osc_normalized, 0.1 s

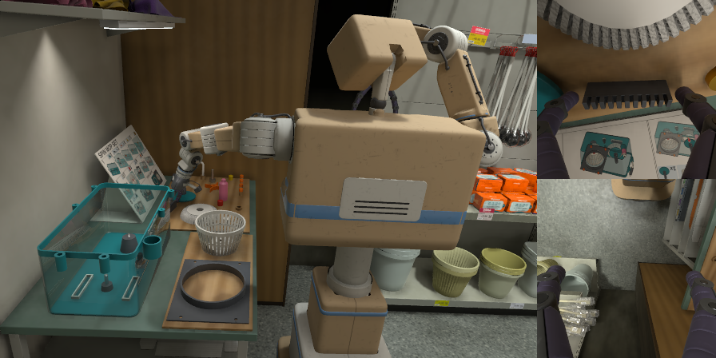R 390 -119 475, 0 0 -100, 0 100 0, 126, tips 0 -74 146, 0 74 147. L 489 591 32, 9 35 -93, -97 26 0, 104, tips 0 61 146, 0 -60 147. Base. Camera -893 325 711, 93 -7 -37, -5 -100 7

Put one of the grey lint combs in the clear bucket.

[0.000, 0.000, 0.000, 0.000, 0.000, 0.000, -1.00, 0.000, 0.000, 0.000, 0.000, 0.000, 0.000, 0.000, 0.000, 0.000, 0.000, 0.000, 0.000, -0.54, 0.000, -0.038, 0.000, 0.000, 0.036, -0.002, 0.000, 0.000, 0.000]
